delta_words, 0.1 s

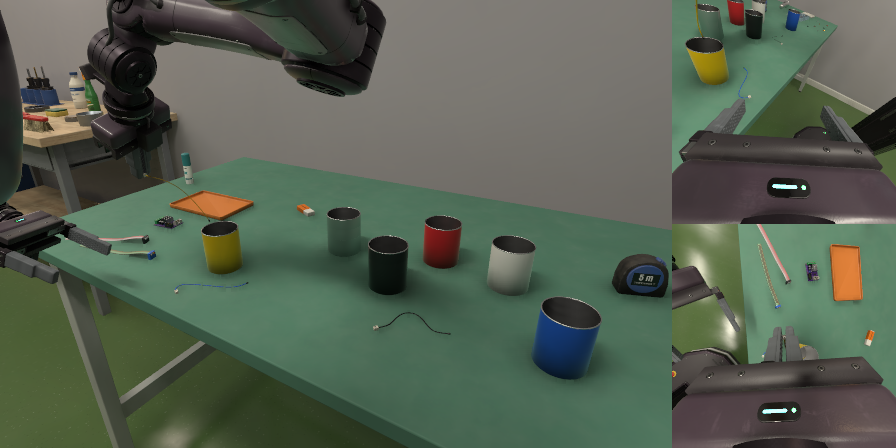R -344 203 709, -26 86 45, 52 -27 81, 5. L -421 318 595, 91 38 -18, -13 -14 -98, 110. Camera 421, -1 41 91, 100 3 0

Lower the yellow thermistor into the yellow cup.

R right 0 close 5 L right 0 tipaway 0
